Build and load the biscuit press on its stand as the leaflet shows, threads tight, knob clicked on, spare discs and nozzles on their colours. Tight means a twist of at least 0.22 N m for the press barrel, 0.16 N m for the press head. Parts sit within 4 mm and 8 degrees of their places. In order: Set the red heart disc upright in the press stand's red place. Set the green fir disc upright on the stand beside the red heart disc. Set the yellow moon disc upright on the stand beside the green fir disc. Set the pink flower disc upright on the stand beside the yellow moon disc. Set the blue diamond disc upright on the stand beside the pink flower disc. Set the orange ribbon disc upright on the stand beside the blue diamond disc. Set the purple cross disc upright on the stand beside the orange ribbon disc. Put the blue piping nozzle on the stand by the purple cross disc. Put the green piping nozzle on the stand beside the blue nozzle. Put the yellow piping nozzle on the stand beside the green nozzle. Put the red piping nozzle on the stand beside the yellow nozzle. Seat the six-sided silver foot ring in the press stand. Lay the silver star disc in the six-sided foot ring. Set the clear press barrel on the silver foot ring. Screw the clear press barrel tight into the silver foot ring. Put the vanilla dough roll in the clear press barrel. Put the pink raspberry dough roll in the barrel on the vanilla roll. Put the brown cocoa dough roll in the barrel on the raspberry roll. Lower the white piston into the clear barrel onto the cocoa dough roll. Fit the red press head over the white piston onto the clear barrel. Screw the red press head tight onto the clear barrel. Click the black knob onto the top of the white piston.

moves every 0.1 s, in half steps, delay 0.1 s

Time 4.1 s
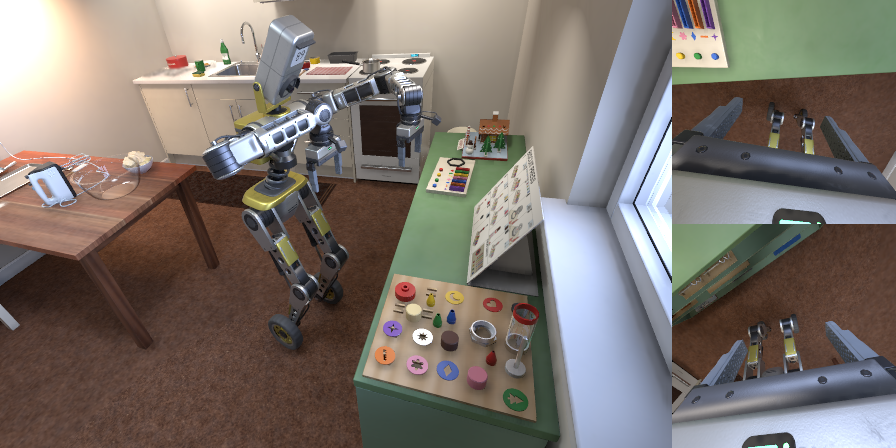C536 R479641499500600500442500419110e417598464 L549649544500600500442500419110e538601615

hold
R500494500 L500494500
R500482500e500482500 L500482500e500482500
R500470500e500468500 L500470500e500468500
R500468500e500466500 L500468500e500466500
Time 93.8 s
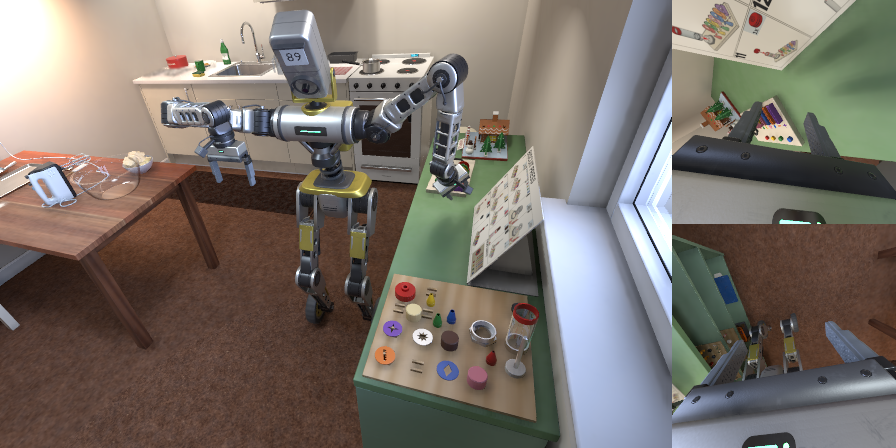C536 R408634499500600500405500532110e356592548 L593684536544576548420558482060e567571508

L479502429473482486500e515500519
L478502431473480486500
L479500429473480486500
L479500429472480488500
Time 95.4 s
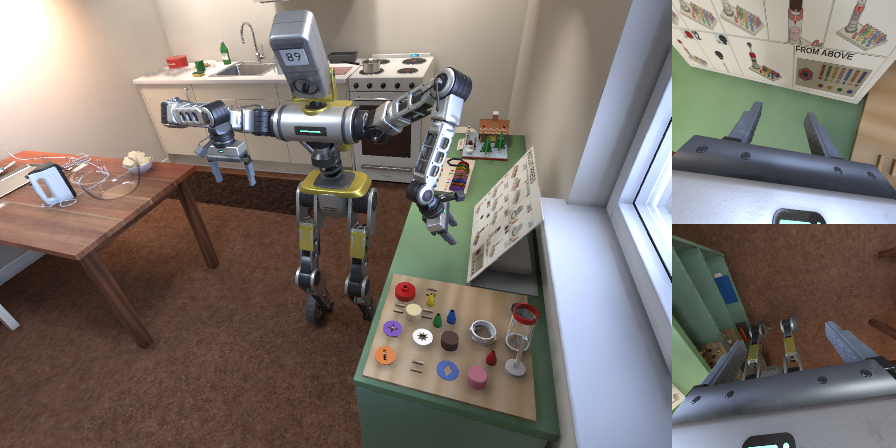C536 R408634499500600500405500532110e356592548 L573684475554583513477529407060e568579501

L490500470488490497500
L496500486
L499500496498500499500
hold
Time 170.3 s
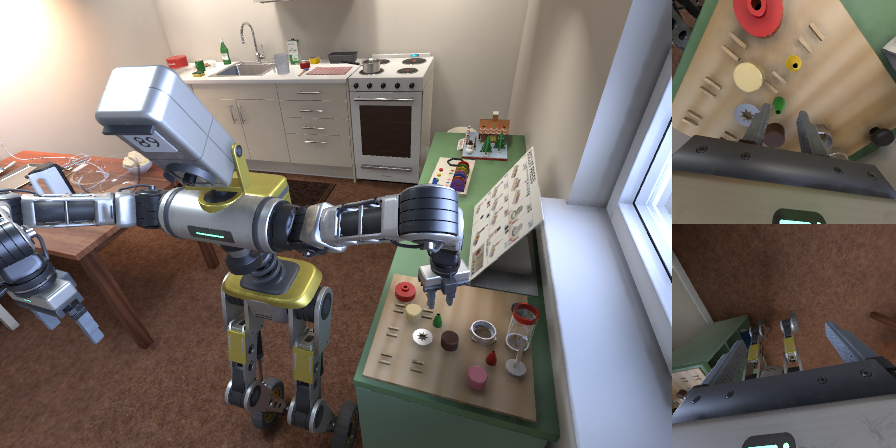C536 R360634362500600500406500533110e308592411 L549690412499600501599500517038e527583366

L503500488498496499500
hold
hold
hold
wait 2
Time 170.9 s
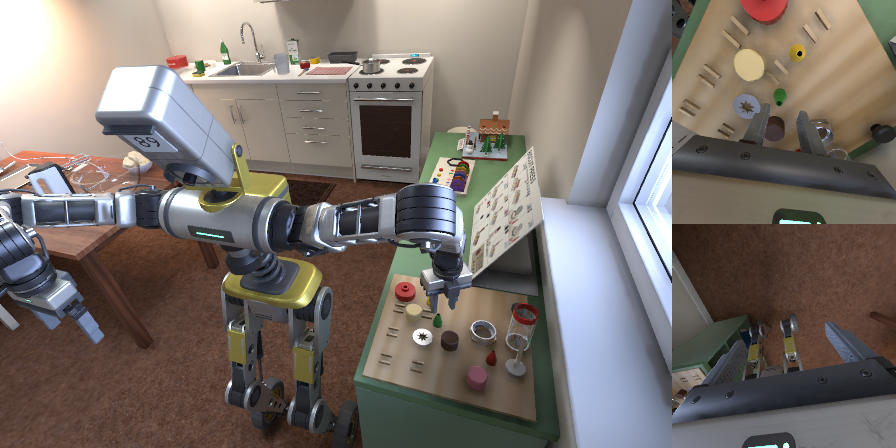C536 R360634362500600500406500533110e308592411 L550690409500600500598500519038e526582365

L496508501
L491518502
L489530503
L491540504
L494548500
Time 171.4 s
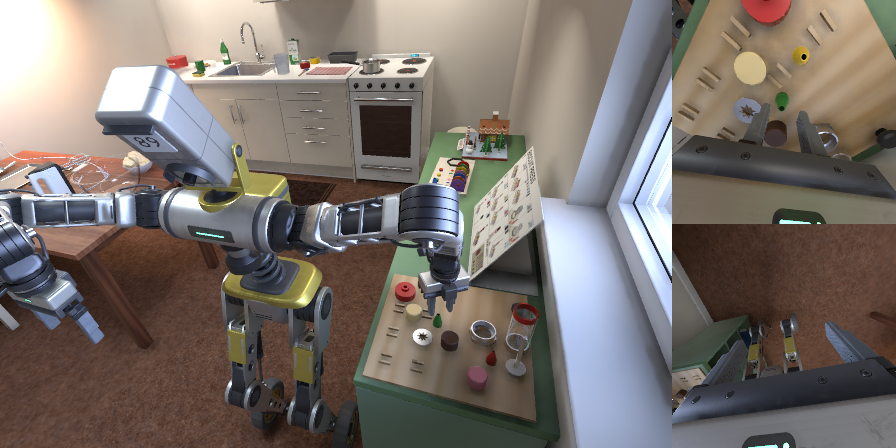C536 R360634362500600500406500533110e308592411 L548693410500600500598500519038e528584367

L498546499
L500536500
L500526500
L500516500
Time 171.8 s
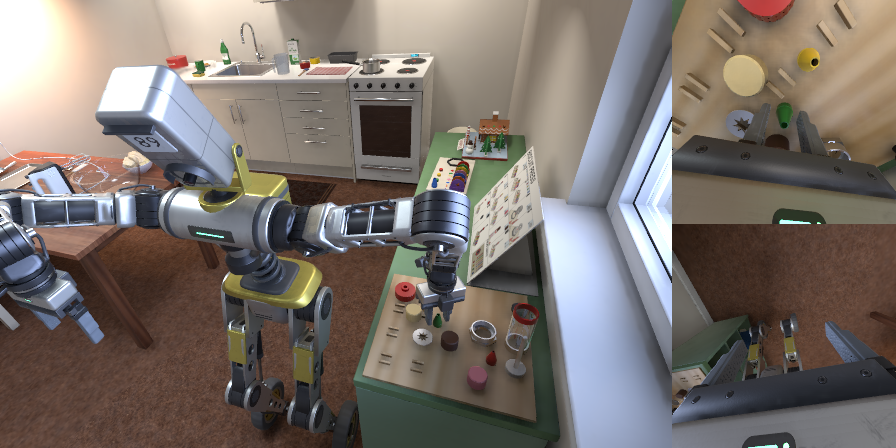C536 R360634362500600500406500533110e308592411 L547703410500600500598500519038e533589370

L500508500
hold
hold
L500500500500500500497
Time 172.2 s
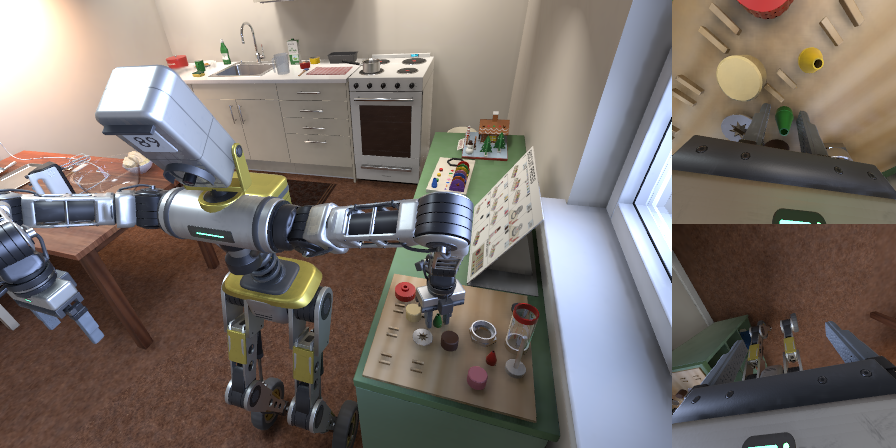C536 R360634362500600500406500533110e308592411 L547705410500600500598500519038e535591371

hold
L500500500500500500497
hold
L500500500500500500497
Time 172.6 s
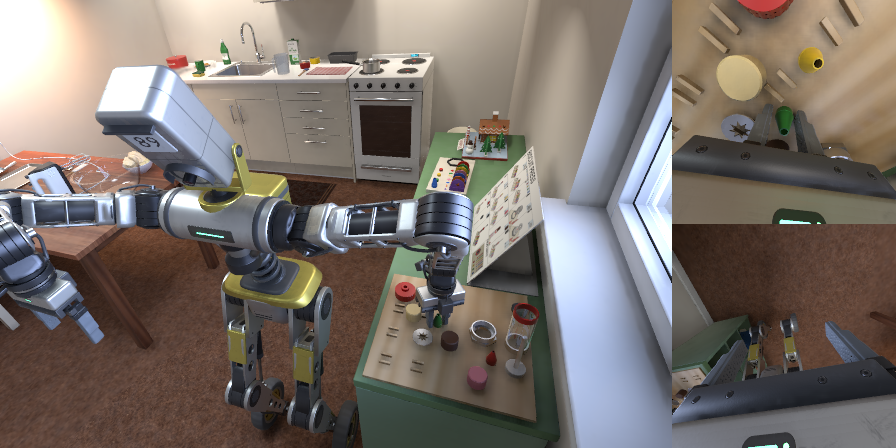C536 R360634362500600500406500533110e308592411 L547705410500600500598500519032e535591371

hold
L500500500500500500497
hold
L500500500500500500497
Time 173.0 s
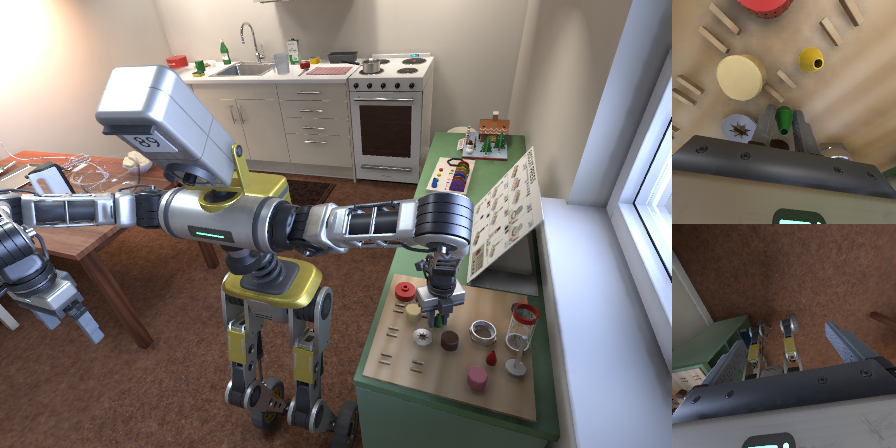C536 R360634362500600500406500533110e308592411 L547705410500600500598500519026e535591371

hold
L500500500500500500497
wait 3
L500492500
L499482502500502500500
L496462513500506500500
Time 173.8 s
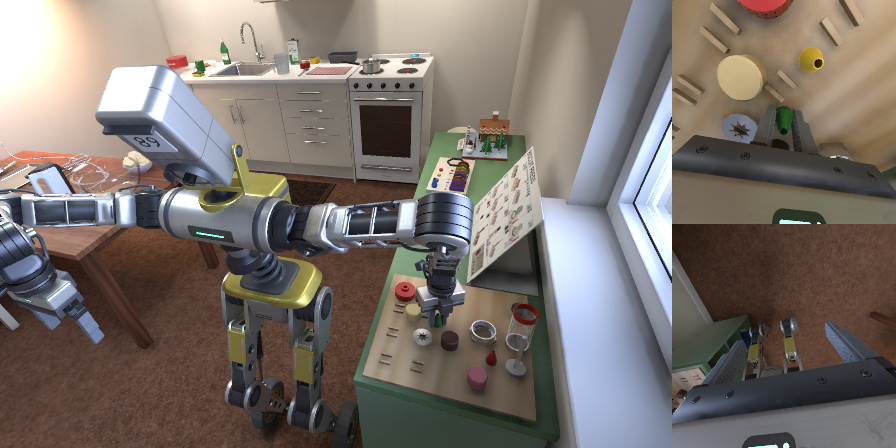C536 R360634362500600500406500533110e308592411 L547705410500600500598500519023e534590370

L490444526500510500500
L484430541500518500500
L479424552500524500500
L479424558500526500500
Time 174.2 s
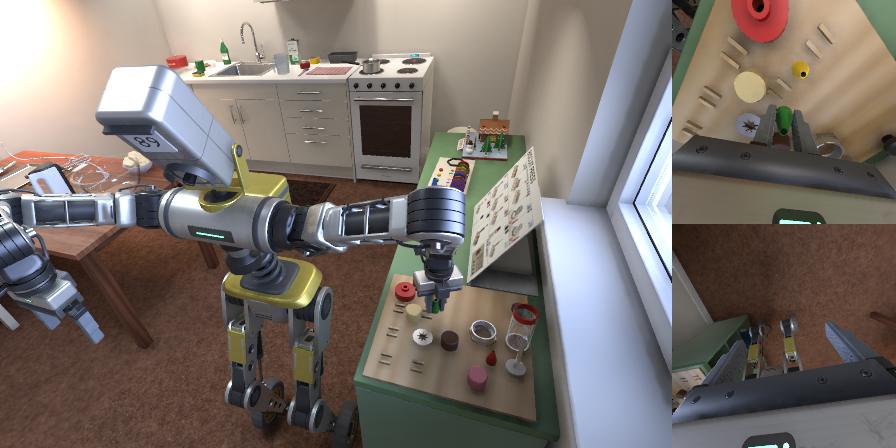C536 R360634362500600500406500533110e308592411 L545693415500600500599500511023e530585368

L479432557500524500500
L483450543500518500500
L488468528500512500500
L494484513
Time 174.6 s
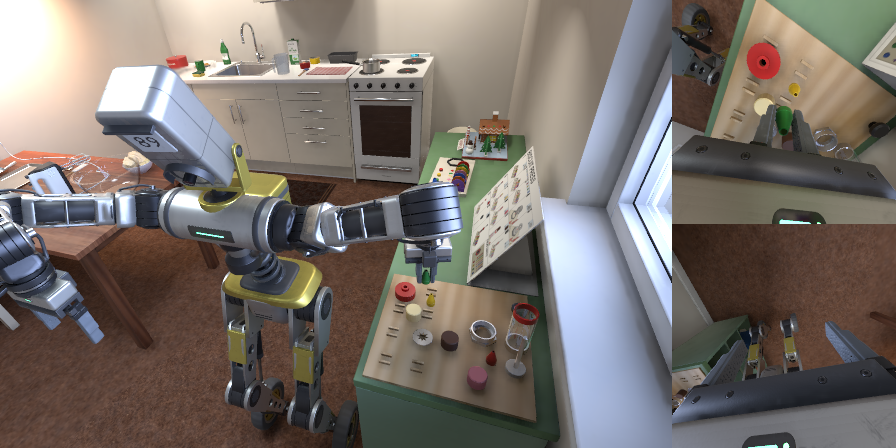C536 R360634362500600500406500533110e308592411 L541679426501600500600499494023e529583368

hold
hold
hold
L500500500500502500500 B499500500
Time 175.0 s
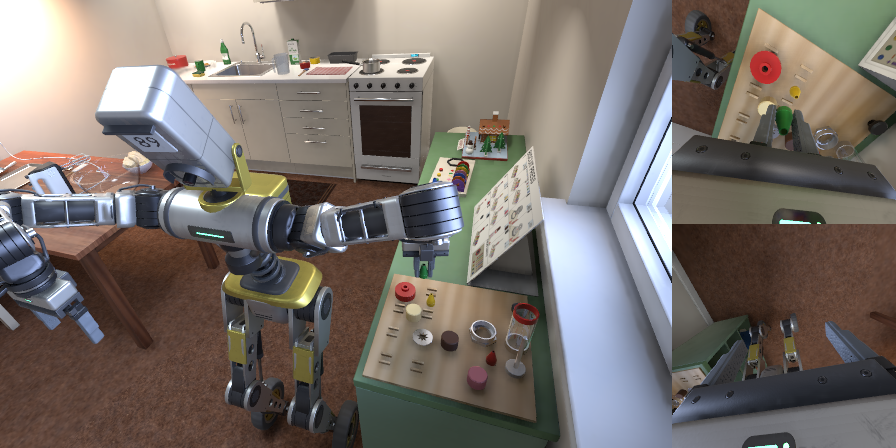C536 R360634362500600500406500533110e308592411 L540677428500600500600500492023e529583368

B495500500
B487500500
L501502502 B478500501
B469500501
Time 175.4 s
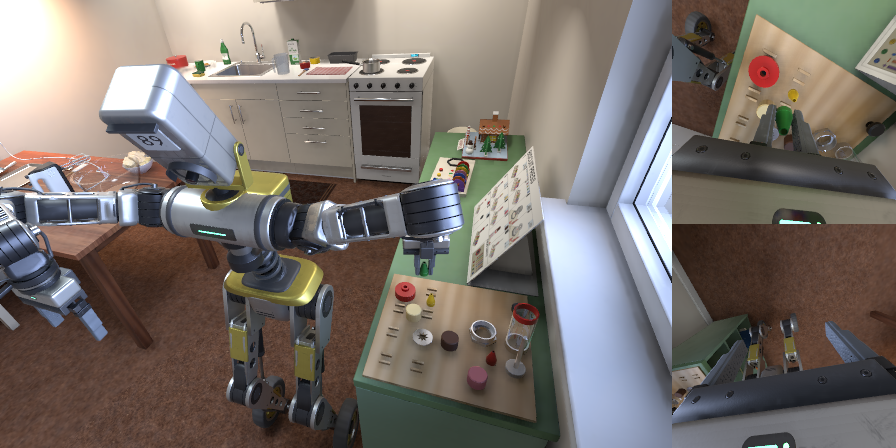C536 R361635365500600500406500533110e309592413 L542677431501600500600499491023e529583370

B460500501
B452500501
B446500501
B441500501
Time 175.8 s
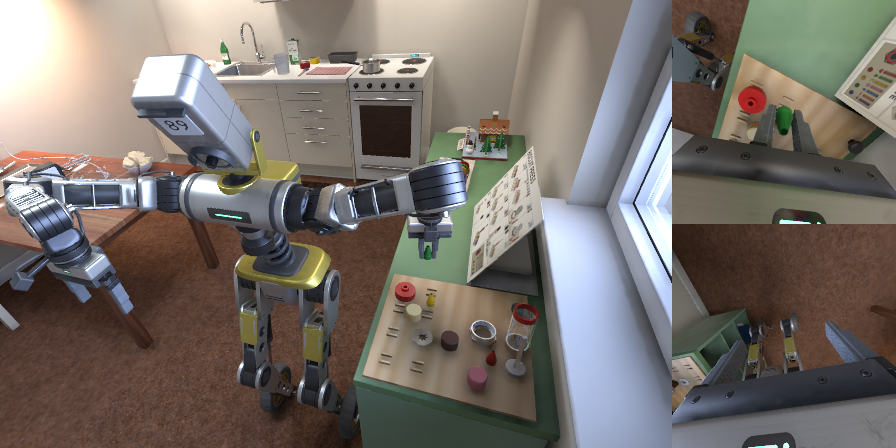C536 R367634382500600500406500533110e315592428 L548677449501600500600499491023e535583386

B437500501
B433500501
B431500502
B430500502
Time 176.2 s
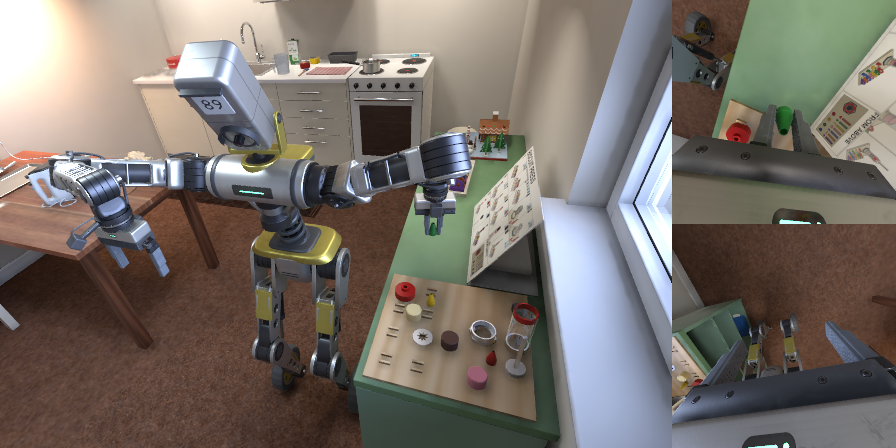C536 R377634408500600500405500533110e324592454 L557677476500600500600500492023e544583412

B431500502
B432500501
B435500501
B439500501
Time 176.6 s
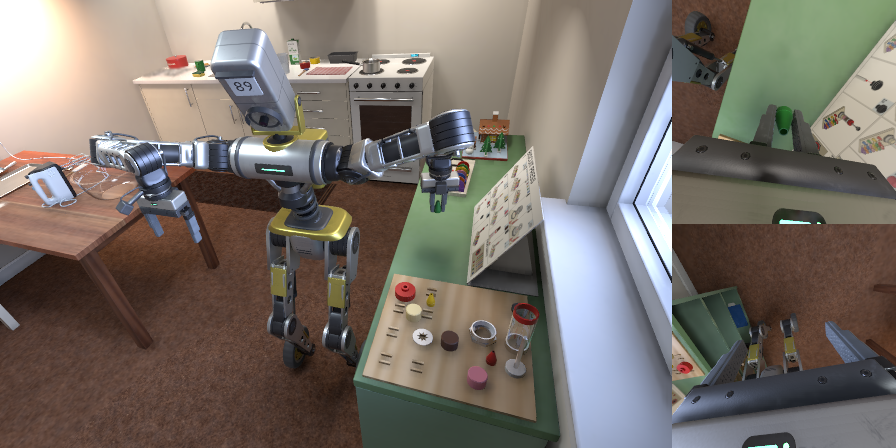C536 R385634433500600500405500532110e333592482 L565677501500600500600500492023e554583441

B445500501
B451500501
B458500501
B465500501
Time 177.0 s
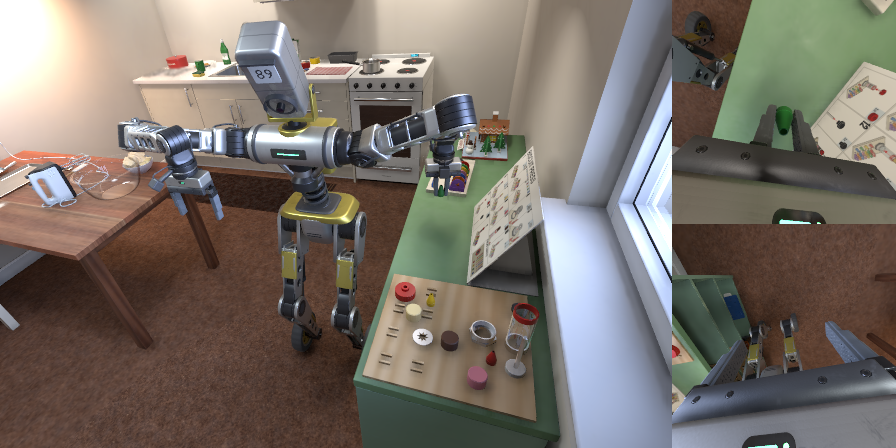C536 R394634458500600500405500532110e341592504 L574677527500600500600500492023e562583465

B474500501
B483500500
B492500500
hold
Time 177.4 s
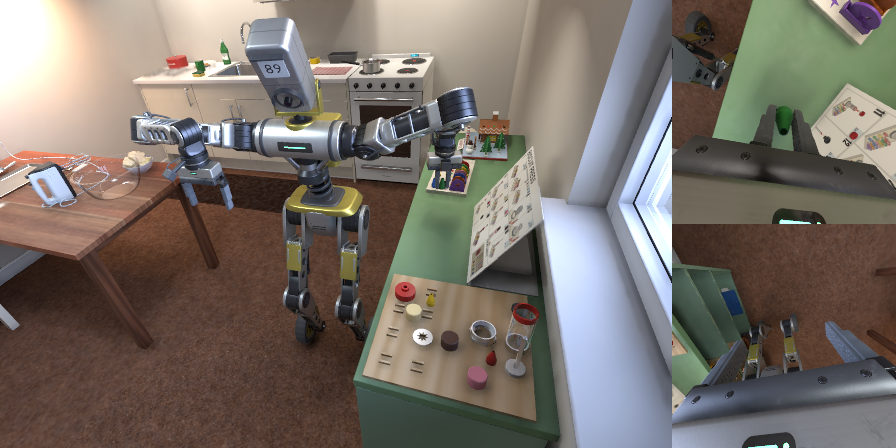C536 R398634468500600500405500532110e345592516 L577677537500600500600500493023e566583476

hold
hold
hold
L502502515500504500500
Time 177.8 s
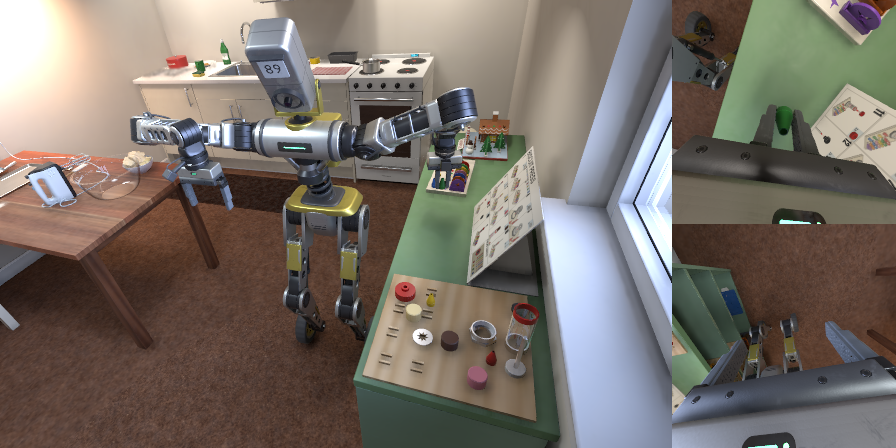C536 R397634467500600500405500532110e345592516 L577677537500600500600500493023e566583477

L503506532500508500500
L508510559500516500500
L511512582500522500500e561586543
L511516597500524500500e566626546
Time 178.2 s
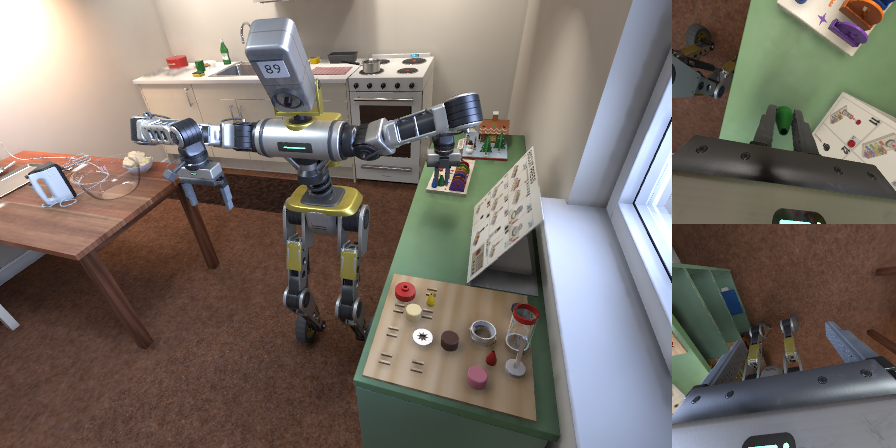C536 R397634468500600500405500532110e345592516 L578678543500600500599500486023e572588481

L512516601502526501500e556640558
L512516603500528500500
L512514603501526498500
L512516603501526498500e515590598
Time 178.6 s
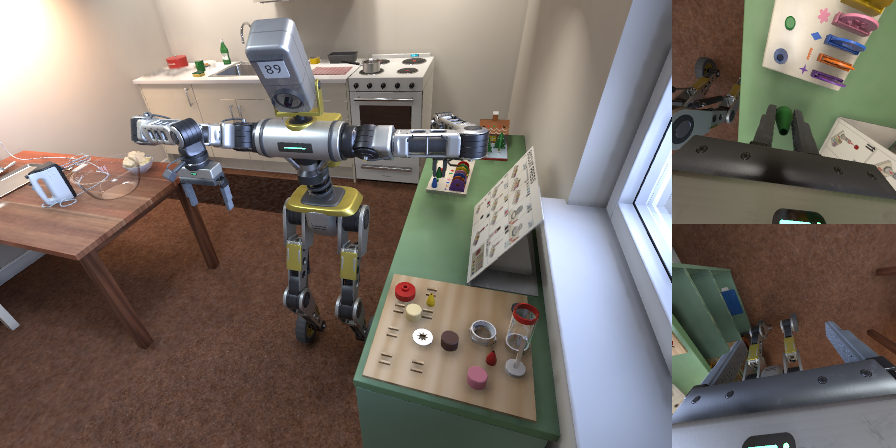C536 R398634468500600500405500532110e345593516 L581682568500600500594500465023e584616494

L512518601500526500500e505574599
L511522593500524500500e496560593
L509530578501520498500e491546574
L506536552502514499500e490534549
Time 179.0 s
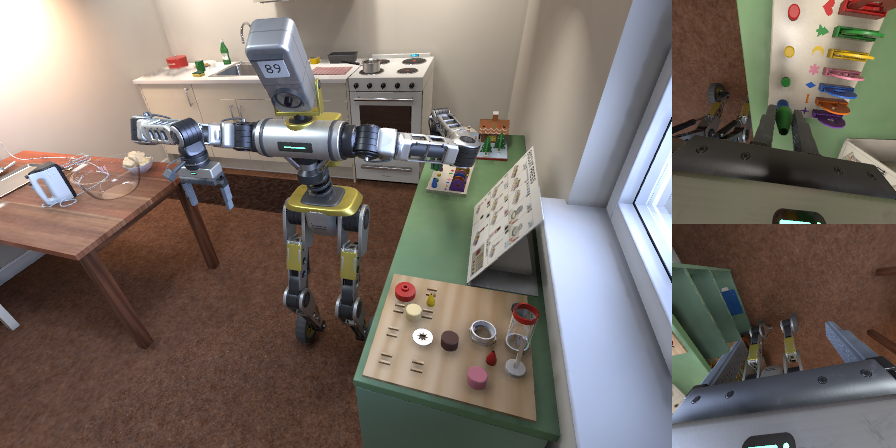C536 R398634468500600500405500532110e345592516 L584686588500600499585500448023e585633515

L504538528
L504532509
L501518502500500500500
hold
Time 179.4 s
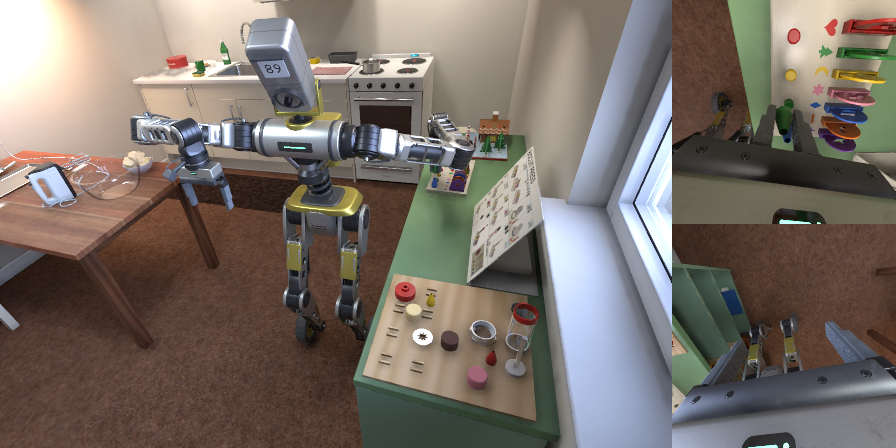C536 R398634468500600500405500532110e345592516 L584693594500600500583500444023e584638522

hold
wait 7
L499500498
hold
hold
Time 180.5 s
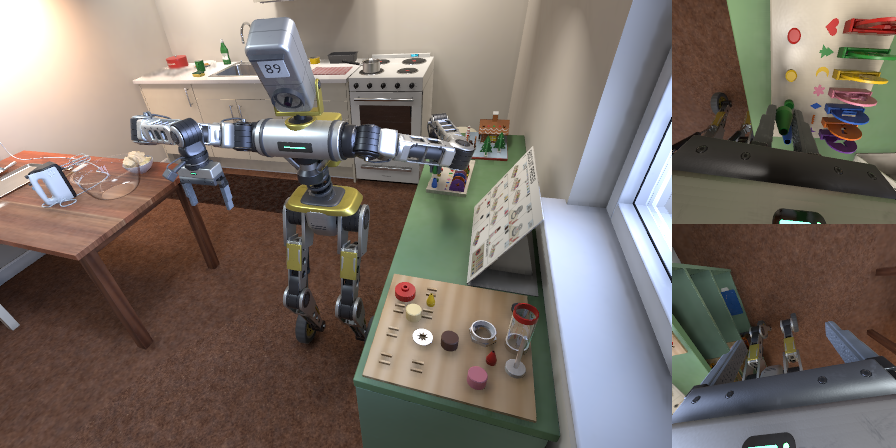C536 R398634468500600500405500532110e345592516 L584693594500600500583500444023e584638522

hold
L502506499
L507512496
L509520492501502498500
L508524494
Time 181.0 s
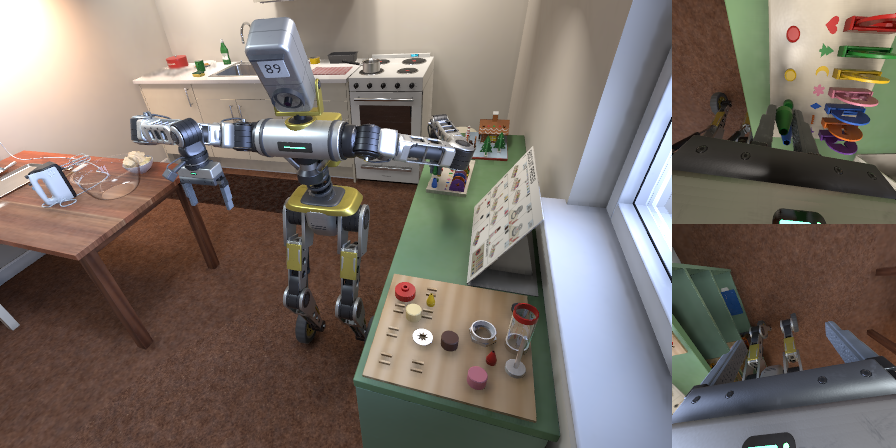C536 R398634468500600500405500532110e345592516 L585694593500600500583500444023e584638521

L505524497
L502524499
L500522500
L500518500
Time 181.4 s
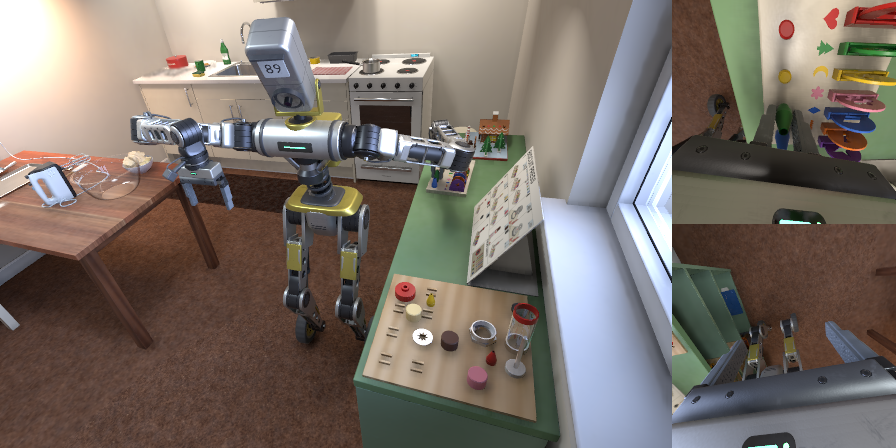C536 R398634468500600500405500532110e345592516 L586700592501600500582500443023e583639520

L500514500
L500508500
hold
hold
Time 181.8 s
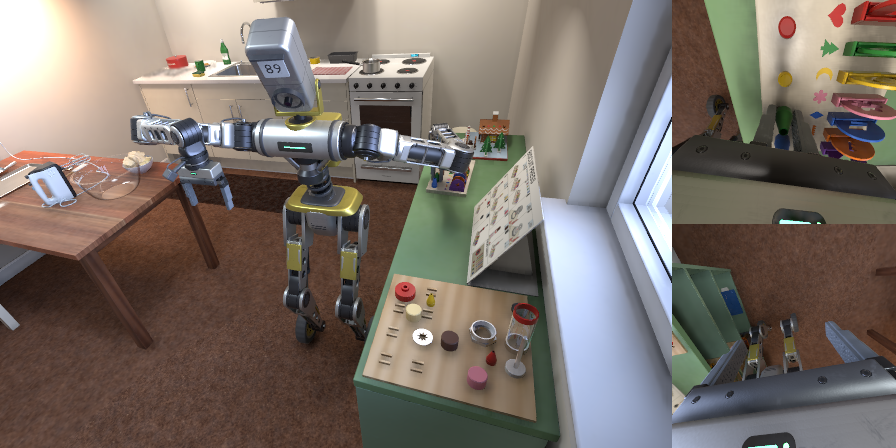C536 R398634468500600500405500532110e345592516 L586703592500600500582500443023e583640521

L500500500500500500511
hold
hold
hold
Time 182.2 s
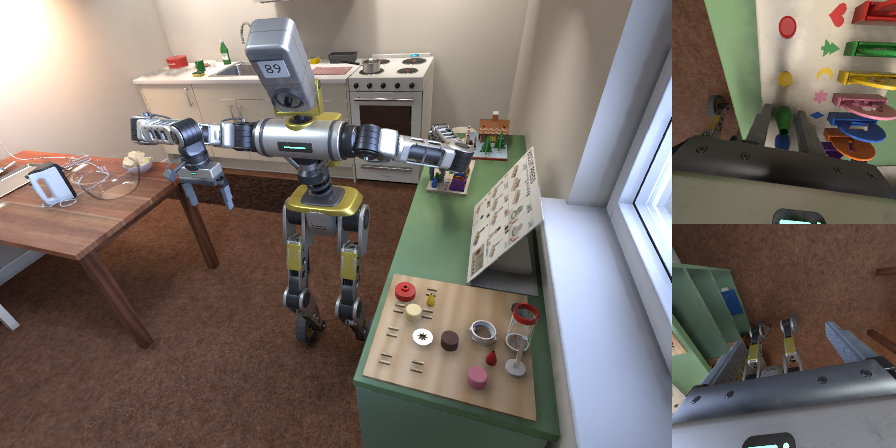C536 R398634468500600500405500532110e345592516 L586703592500600500582500443034e583640521

hold
L501492498
L501482498
L500462500
L499446496500500500504
L499446475
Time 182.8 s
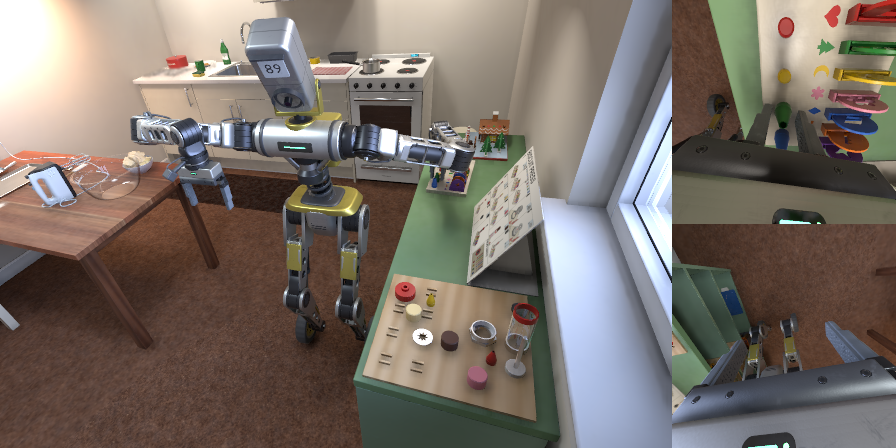C536 R398634468500600500405500532110e345592516 L586700592501600500582499443034e584639520

L500456450500502500500
L500476423499504502500
L500494406499504502500
L499502402500504500500
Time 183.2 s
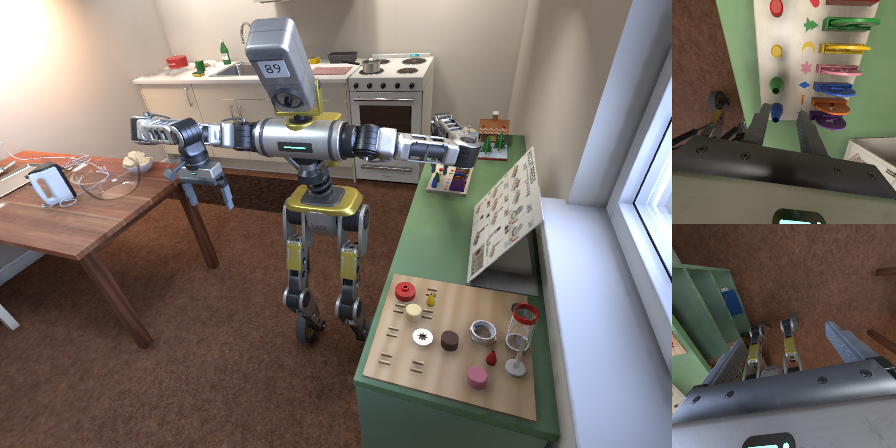C536 R398634468500600500405500532110e345592516 L586689585501600500582500443038e586631510

L498504408500504500500
L498502429
L501502454499502502500
L500500479
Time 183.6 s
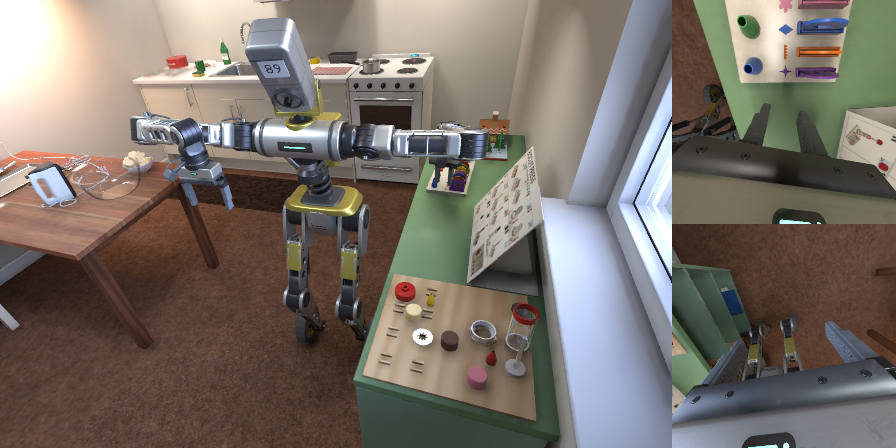C536 R397634468500600500405500532110e345592516 L586690563501600500580500440038e584616493

hold
L500500500
hold
hold
hold
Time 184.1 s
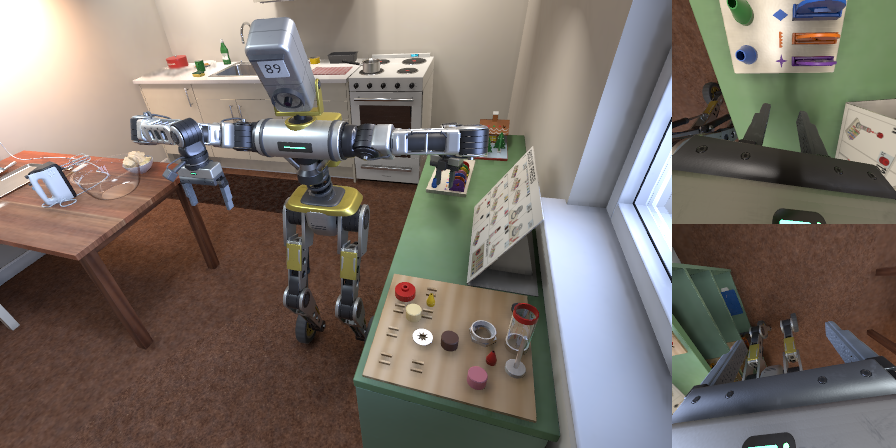C536 R398634468500600500405500532110e345592516 L586690560500600500580500440038e583613491

B503500500
B509500500
B518500500
B527500499
B537500499
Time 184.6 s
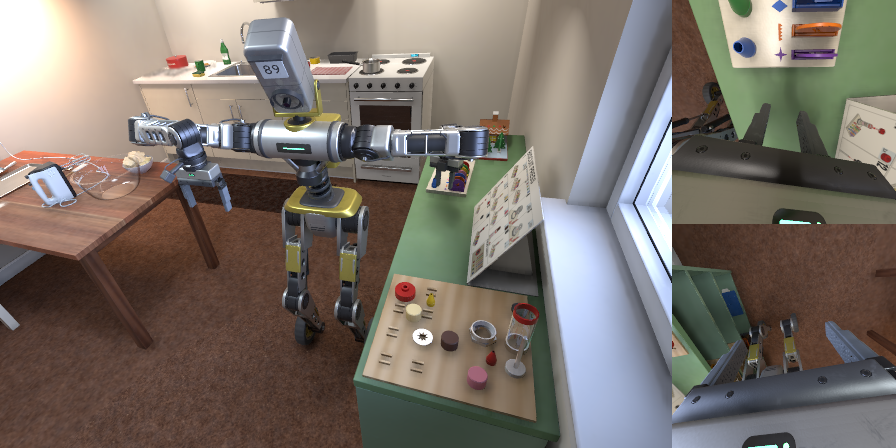C536 R396634464500600500405500532110e344592512 L585690557500600500580500440038e582613488

B545500499
B552500499
B557500499
B562500499
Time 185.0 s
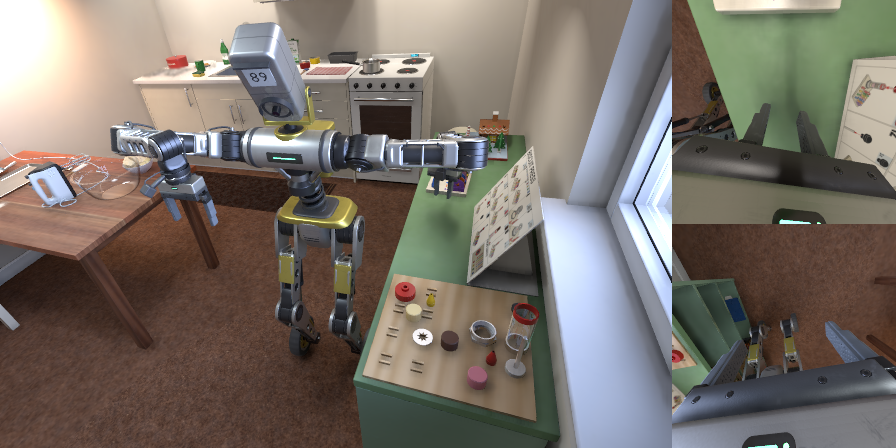C536 R390634447500600500405500532110e338592495 L579690539500600500580500439038e576613470

B566500498
B568500498
B569500498
B569500499
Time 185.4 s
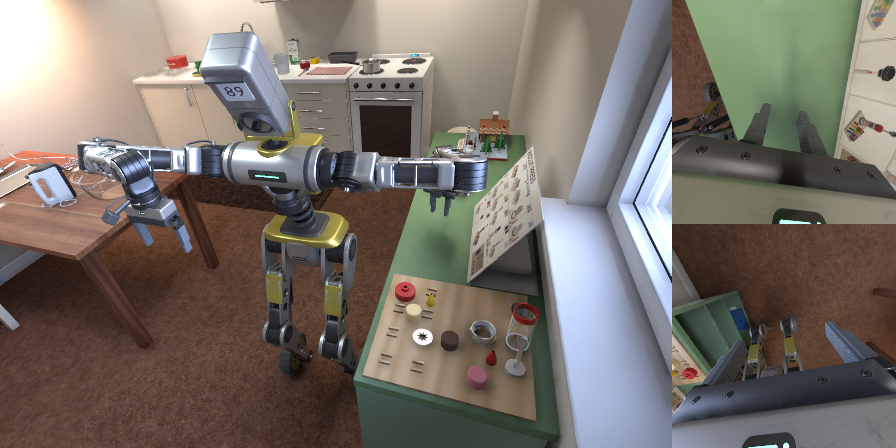C536 R381634420500600500405500532110e329592469 L570690512500600500579500439038e567613443

B567500499
B564500499
B560500498
B555499498
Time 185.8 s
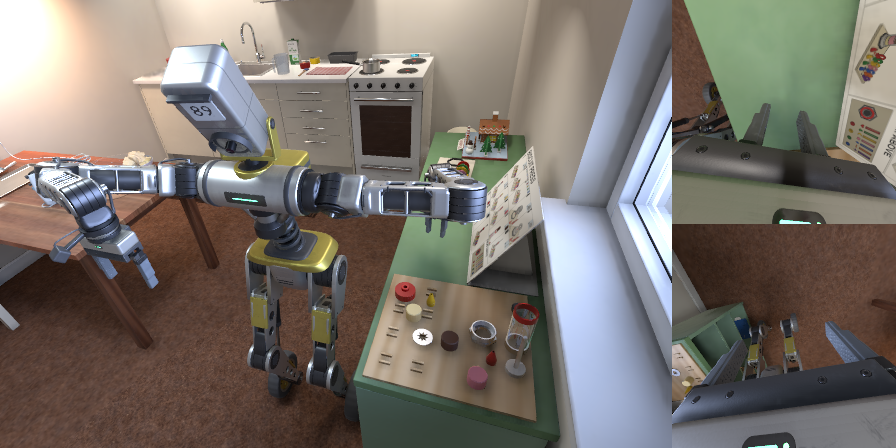C536 R372634396500600500405500533110e320592442 L562690487500600500579500439038e557613415

B549499499
B541500500
B532501499
B523500499
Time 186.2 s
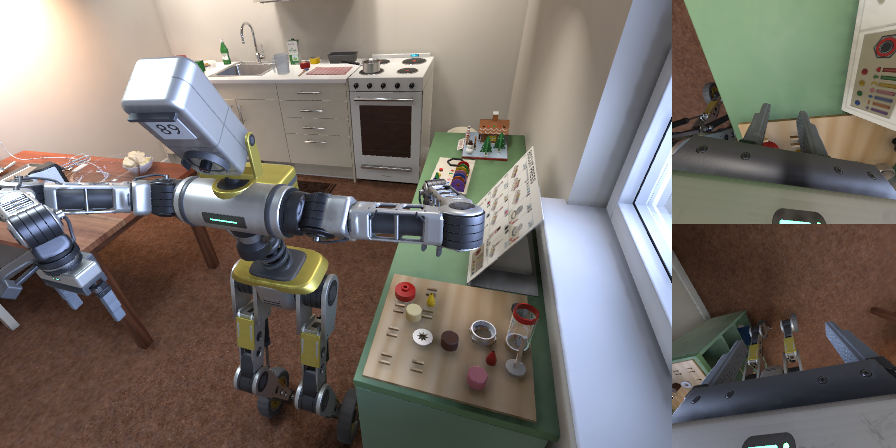C536 R364635373500600500406500533110e312592422 L553690463500600500579500438038e550613394

B515500500
hold
hold
hold
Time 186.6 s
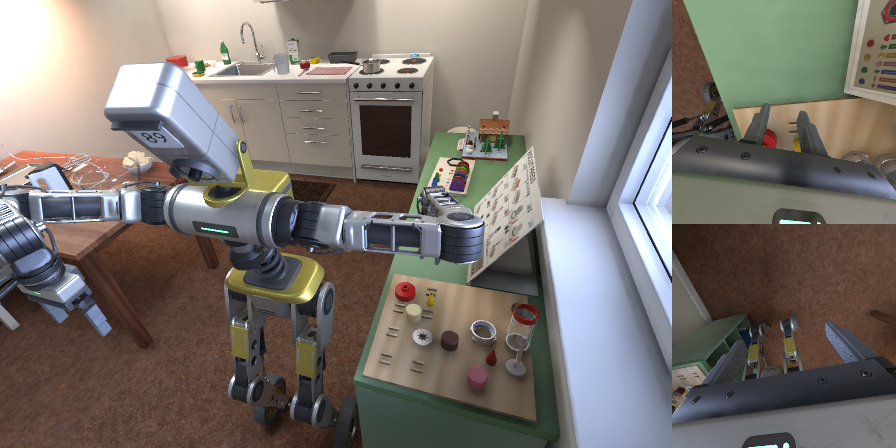C536 R361635366500600500406500533110e310592415 L551690456500600500579500438038e547613387

hold
hold
hold
hold
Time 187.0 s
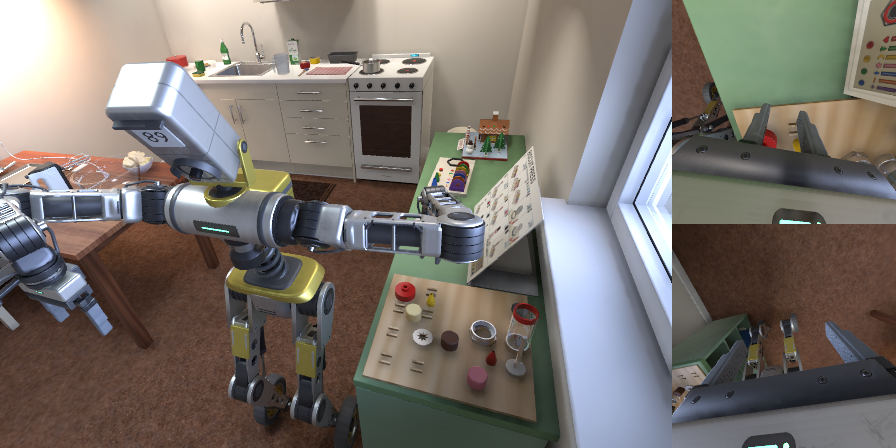C536 R362634367500600500406500533110e310592416 L551690456500600500579500438038e547613387

L500500487
L496500470
L494500442500502500500
L492500419
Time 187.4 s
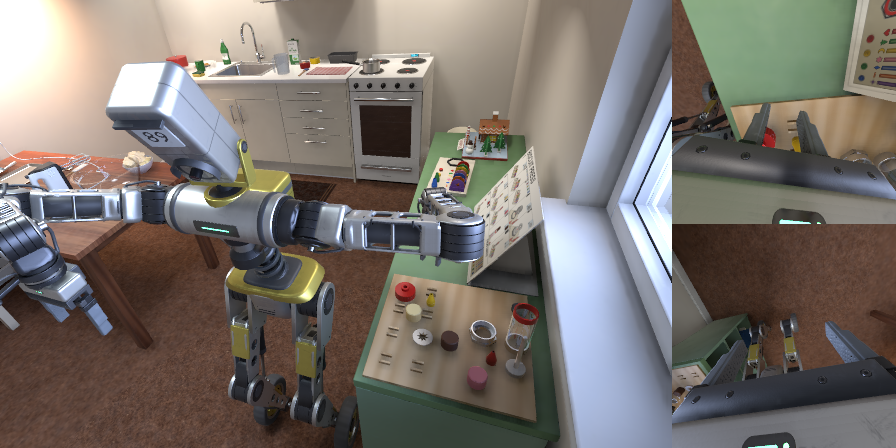C536 R362634366500600500406500533110e310592416 L551690453500600500579500438038e546610385

L491498408
L491498410500502500500
L493500425
L495500444
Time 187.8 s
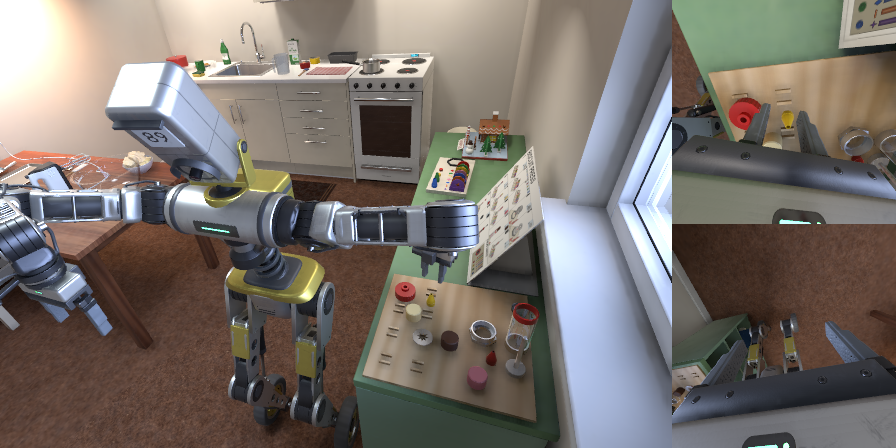C536 R362634366500600500406500533110e310592416 L549690437500600500578500438038e538595375

L499500468
L500500485
hold
hold
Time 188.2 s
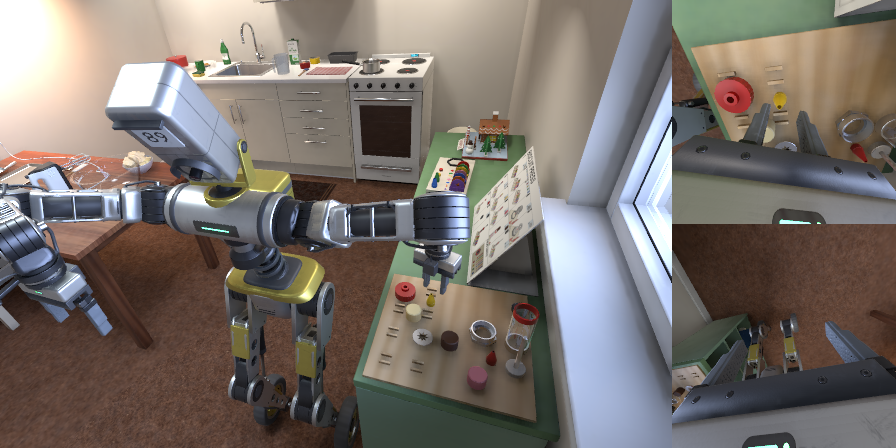C536 R362634366500600500406500533110e310592416 L549690427500600500578500437038e534590372

hold
L500500500
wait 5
L499500502
hold
hold
hold
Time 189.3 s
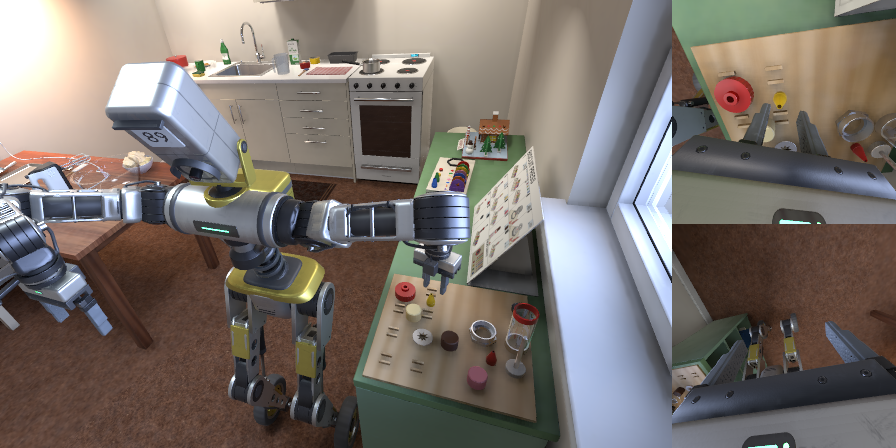C536 R362634366500600500406500533110e310592416 L548690427500600500578500437038e534590372

L498508501
L494518505
L493532504499502502500
L494542505
L497546503500500500500
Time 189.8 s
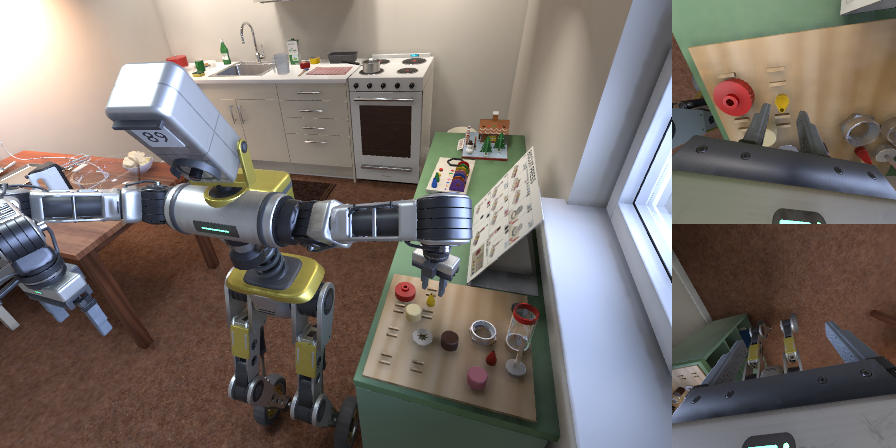C536 R362634366500600500406500533110e310592416 L547693428500600500577500437038e536592374

L498546499
L498538499
L500526500
L502514501
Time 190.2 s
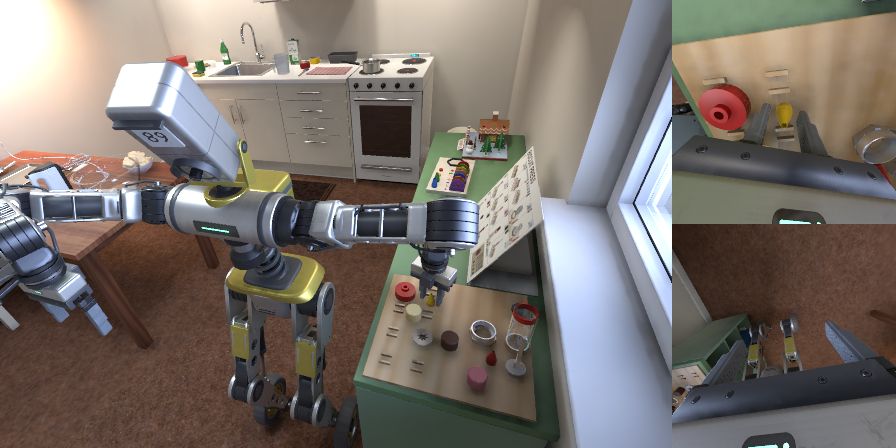C536 R362634366500600500406500533110e310592416 L547703428499600500577500437038e540597377

L500508500
hold
hold
hold
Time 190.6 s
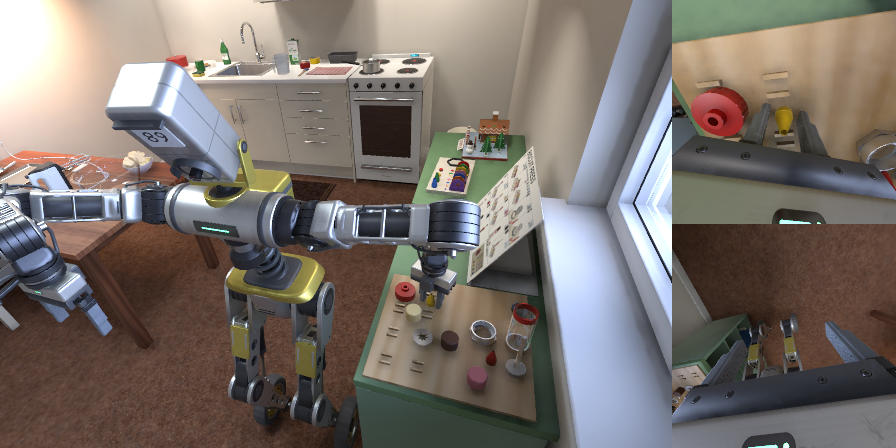C536 R362634366500600500406500533110e310592416 L547705428500600500577500437038e541599378

L500500500500500500497
hold
L500500500500500500497
hold
L500500500500500500497
